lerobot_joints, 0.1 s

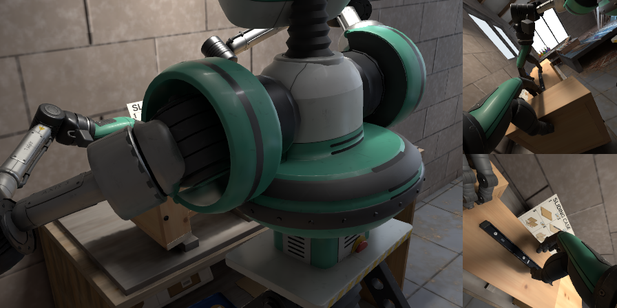R joints 127 42 -117 130 70 -85 81, 408 -145 1095, -4 -33 -94, 100 -1 -3, 40, tips 15 23 125, 20 72 126, 4 84 125, -12 96 122, -28 96 106. L joints 56 53 -56 104 -53 60 117, 413 52 1070, -7 -49 -87, 5 87 -49, 68, tips 17 -1 124, 23 -84 126, 6 -84 126, -10 -43 56, -22 -42 51. Torso joints 334. Base. Camera -383 553 1454, 66 -64 -38, -70 -71 -3
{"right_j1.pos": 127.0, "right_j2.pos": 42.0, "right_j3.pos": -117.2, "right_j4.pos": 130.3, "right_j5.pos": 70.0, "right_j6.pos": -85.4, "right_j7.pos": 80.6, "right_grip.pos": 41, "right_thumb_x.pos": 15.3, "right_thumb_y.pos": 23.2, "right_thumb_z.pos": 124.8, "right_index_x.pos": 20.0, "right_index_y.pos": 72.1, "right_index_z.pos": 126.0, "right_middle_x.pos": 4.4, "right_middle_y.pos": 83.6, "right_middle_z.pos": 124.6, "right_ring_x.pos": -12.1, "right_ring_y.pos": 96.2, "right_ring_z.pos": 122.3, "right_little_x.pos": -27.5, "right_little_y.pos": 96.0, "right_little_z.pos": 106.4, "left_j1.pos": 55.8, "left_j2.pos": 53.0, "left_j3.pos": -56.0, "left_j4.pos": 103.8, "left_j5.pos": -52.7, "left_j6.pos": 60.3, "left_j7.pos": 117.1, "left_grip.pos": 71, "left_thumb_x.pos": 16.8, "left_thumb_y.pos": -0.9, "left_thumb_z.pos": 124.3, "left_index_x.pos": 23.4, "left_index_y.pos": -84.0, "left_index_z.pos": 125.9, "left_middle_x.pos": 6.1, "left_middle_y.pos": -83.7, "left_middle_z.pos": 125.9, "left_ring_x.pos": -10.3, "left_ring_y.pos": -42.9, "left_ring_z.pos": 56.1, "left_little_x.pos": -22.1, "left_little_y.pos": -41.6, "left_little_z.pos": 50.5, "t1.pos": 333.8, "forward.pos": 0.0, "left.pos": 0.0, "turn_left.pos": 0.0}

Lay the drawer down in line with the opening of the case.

{"right_j1.pos": 126.9, "right_j2.pos": 42.5, "right_j3.pos": -117.3, "right_j4.pos": 130.6, "right_j5.pos": 69.8, "right_j6.pos": -85.1, "right_j7.pos": 80.5, "right_grip.pos": 0, "right_thumb_x.pos": 17.7, "right_thumb_y.pos": 47.8, "right_thumb_z.pos": 116.5, "right_index_x.pos": 20.1, "right_index_y.pos": 49.5, "right_index_z.pos": 119.4, "right_middle_x.pos": 4.4, "right_middle_y.pos": 59.9, "right_middle_z.pos": 121.6, "right_ring_x.pos": -12.1, "right_ring_y.pos": 94.0, "right_ring_z.pos": 122.4, "right_little_x.pos": -27.6, "right_little_y.pos": 80.7, "right_little_z.pos": 109.3, "left_j1.pos": 54.3, "left_j2.pos": 53.5, "left_j3.pos": -54.8, "left_j4.pos": 103.9, "left_j5.pos": -50.5, "left_j6.pos": 59.5, "left_j7.pos": 115.7, "left_grip.pos": 55, "left_thumb_x.pos": 22.1, "left_thumb_y.pos": -51.2, "left_thumb_z.pos": 114.8, "left_index_x.pos": 21.9, "left_index_y.pos": -65.1, "left_index_z.pos": 123.2, "left_middle_x.pos": 6.0, "left_middle_y.pos": -63.1, "left_middle_z.pos": 119.2, "left_ring_x.pos": -10.6, "left_ring_y.pos": -42.3, "left_ring_z.pos": 55.6, "left_little_x.pos": -21.8, "left_little_y.pos": -41.6, "left_little_z.pos": 50.4, "t1.pos": 334.1, "forward.pos": 0.1, "left.pos": 0.0, "turn_left.pos": 0.0}
